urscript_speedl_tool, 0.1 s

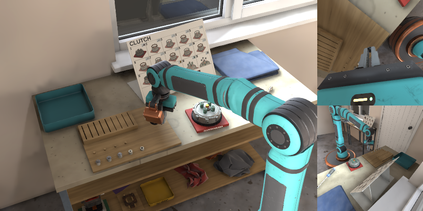R -14 985 1066, -1 100 -1, 94 1 -34, 9. Camera 1103, -2 65 76, 100 2 0

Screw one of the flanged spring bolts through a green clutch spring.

speedl(in_tool([0.214, 0.213, -0.012, -0.07, 0.01, -0.59]), a=5)
rq_move(255)
